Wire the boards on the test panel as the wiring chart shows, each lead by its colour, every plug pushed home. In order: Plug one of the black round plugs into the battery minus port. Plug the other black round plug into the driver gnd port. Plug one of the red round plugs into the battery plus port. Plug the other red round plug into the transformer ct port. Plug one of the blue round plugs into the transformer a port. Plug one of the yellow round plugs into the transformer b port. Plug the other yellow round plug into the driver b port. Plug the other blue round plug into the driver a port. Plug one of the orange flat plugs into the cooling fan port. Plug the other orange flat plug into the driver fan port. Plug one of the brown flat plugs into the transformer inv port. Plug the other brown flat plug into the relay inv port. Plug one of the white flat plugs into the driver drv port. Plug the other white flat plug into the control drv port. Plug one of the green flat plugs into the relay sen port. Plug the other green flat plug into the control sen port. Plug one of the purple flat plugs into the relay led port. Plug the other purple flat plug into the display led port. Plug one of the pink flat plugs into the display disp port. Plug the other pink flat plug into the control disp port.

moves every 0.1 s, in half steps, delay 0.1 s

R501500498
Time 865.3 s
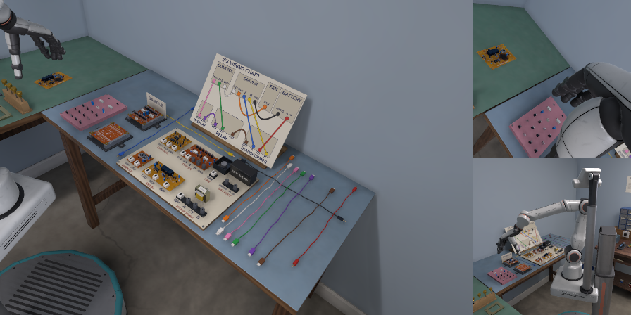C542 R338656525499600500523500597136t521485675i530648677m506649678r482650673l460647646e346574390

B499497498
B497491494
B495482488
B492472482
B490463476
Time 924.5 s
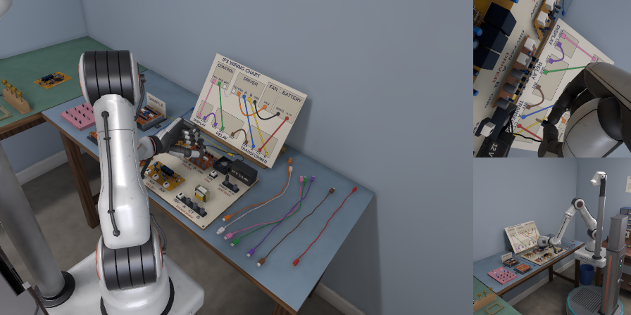C542 R494698479596527509489504599000t526553655i526575657m509564589r485561580l469559572e452585390

hold
hold
hold
R502498499
R504496499502500499500
hold
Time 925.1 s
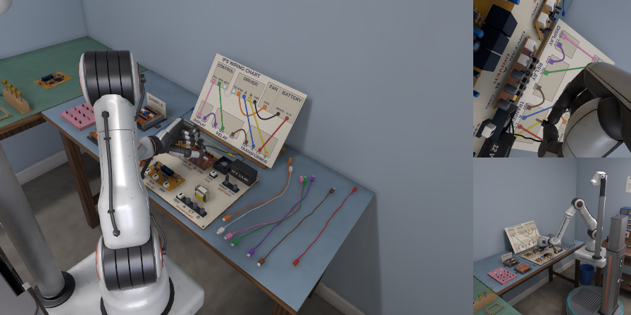C542 R494699479596528509489504599000t526553655i526575657m509564589r485561580l469559572e452585390

hold
hold
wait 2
R500522497
R499542496500498500500
R499546498
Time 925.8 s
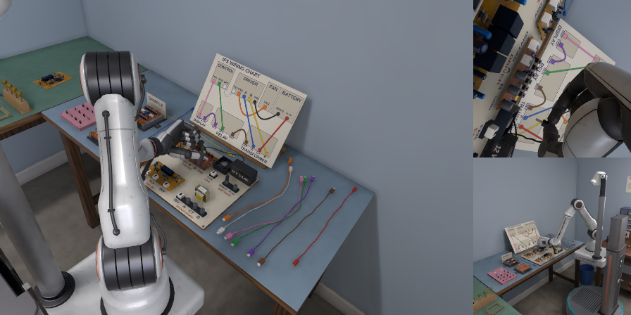C542 R495702479596527509489503599000t526553655i526575657m509564589r485561580l469559572e451586392

R500538497
R500530497
R502524496
R500520497
R500514497
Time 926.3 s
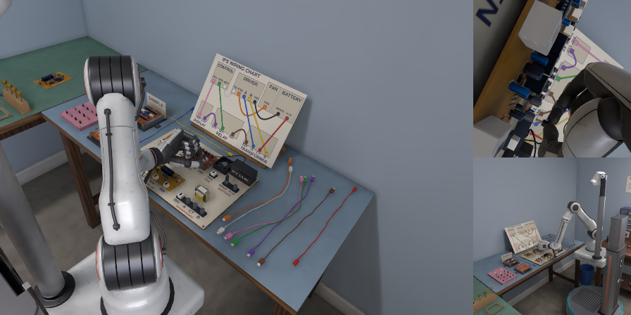C542 R495711479596527510489503599000t526553655i526575657m509564589r485561580l469559572e449592399

R499508498
Rt503526485i506476481
hold
hold
R500504497
R500508497
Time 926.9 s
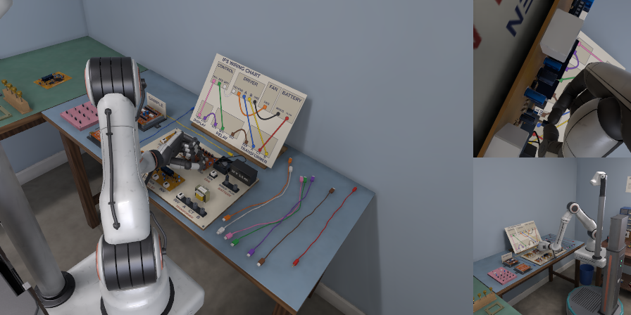C542 R495712479596527510489503599000t526553655i526575657m509564589r485561580l469559572e449594401

R499512496
R499514496
R500516497
R500514497
R499514496
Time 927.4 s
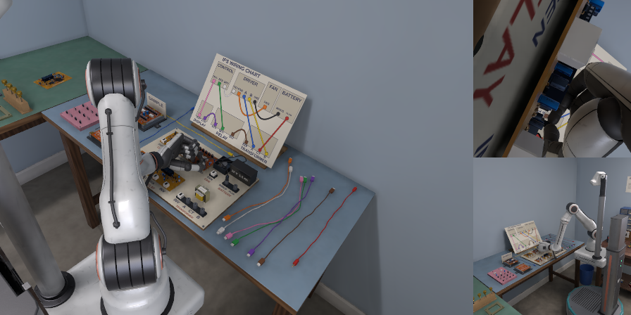C542 R495714479596527510489503599000t525553655i526576657m509564589r485561580l469559572e449595403

Rt504527484i505477483
hold
hold
hold
R500506497t503514493i503487492
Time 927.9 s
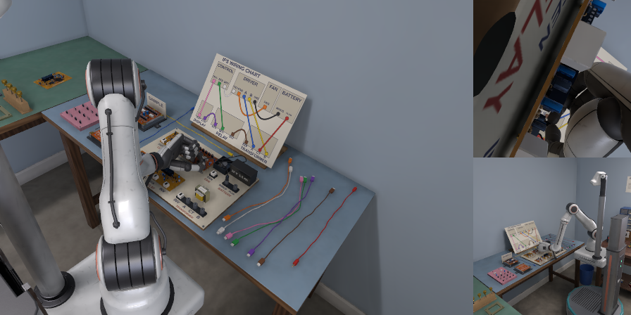C542 R495715479596527510489502599000t522553655i526576657m509564589r485561580l469559572e449596403

R500502497t501500500i500499500
Rt500499500i499501500
Rt500498500i498501499
R500500497499500498500t500498500i499502499
R500496497t500497500i499503500
